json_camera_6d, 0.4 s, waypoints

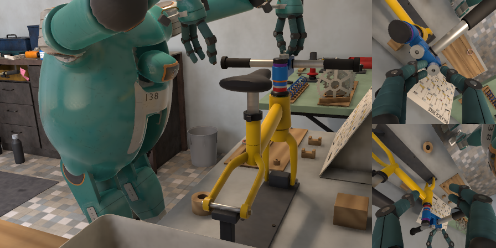R 46 -166 962, 30 87 39, -44 -24 87, 58, tips 0 -38 145, 12 37 147, -12 37 147. L 282 -206 1081, 5 95 29, -35 -26 90, 25, tips 0 21 146, 12 -21 146, -12 -21 147. Base. Camera 522, -6 -95 -30
{"right": {"position": [0.046, -0.166, 0.962], "rotation": [-0.849, 0.430, -0.307, -0.436, -0.242, 0.867], "gripper": 0.058, "thumb": [0.000, -0.038, 0.145], "index": [0.012, 0.037, 0.147], "middle": [-0.012, 0.037, 0.147]}, "left": {"position": [0.282, -0.206, 1.081], "rotation": [-0.934, 0.150, -0.325, -0.355, -0.259, 0.898], "gripper": 0.025, "thumb": [0.000, 0.021, 0.146], "index": [0.012, -0.021, 0.146], "middle": [-0.012, -0.021, 0.147]}, "base": [0.000, 0.000, 0.000]}

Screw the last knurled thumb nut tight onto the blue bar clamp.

{"right": {"position": [0.046, -0.165, 0.961], "rotation": [-0.851, 0.427, -0.307, -0.435, -0.245, 0.866], "gripper": 0.058, "thumb": [0.000, -0.037, 0.145], "index": [0.012, 0.037, 0.147], "middle": [-0.012, 0.037, 0.147]}, "left": {"position": [0.281, -0.211, 1.078], "rotation": [-0.653, 0.255, -0.714, -0.756, -0.152, 0.637], "gripper": 0.026, "thumb": [0.000, 0.022, 0.146], "index": [0.012, -0.022, 0.146], "middle": [-0.012, -0.021, 0.147]}, "base": [0.000, 0.000, 0.000]}
